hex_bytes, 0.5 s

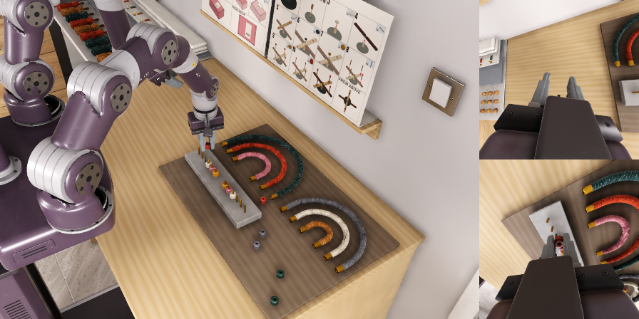R -97 876 1030, -2 100 7, 95 -1 32, 18. L -202 770 1231, 49 72 49, 30 39 -87, 36. Base. Camera 973, 0 67 74, 100 0 0

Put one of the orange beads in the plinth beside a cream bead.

79A78E7E78388015A4DF98008008008008008009EB800800800
